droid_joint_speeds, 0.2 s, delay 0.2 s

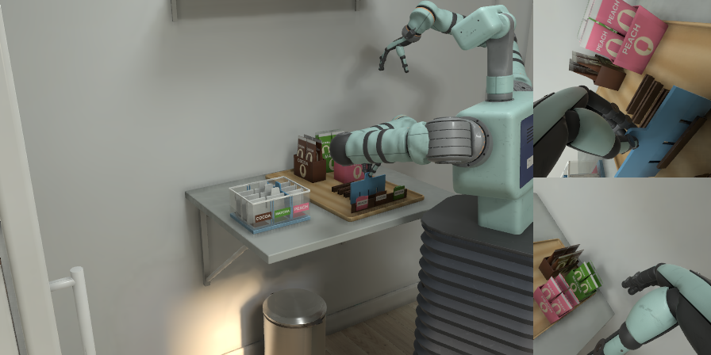R joints 122 85 -80 106 -118 102 -159, 479 -265 415, 0 0 -100, 100 -7 0, 81, tips 13 -10 103, 18 89 104, 3 90 105. L joints 82 16 -74 102 77 -125 116, 444 -67 102, 14 28 -95, -95 32 -5, 0, tips 12 -32 105, 20 -45 106, 6 -45 106. Torso joints 262. Base. Camera -437 1459 701, 62 -71 -33, -76 -65 -2

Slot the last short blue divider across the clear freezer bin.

[0.00, 0.00, 0.00, 0.00, 0.00, 0.00, 0.00, 0.00, 0.000, 0.000, 0.000, 0.000, 0.000, 0.000, 0.000, 0.000, 0.000, -0.04, 0.13, -0.01, 0.14, 0.00, -0.05, 0.11, 1.00, 0.000, 0.000, 0.000, 0.000, 0.000, 0.000, 0.000, 0.000, 0.000, 0.000, 0.000, 0.000, -0.09]
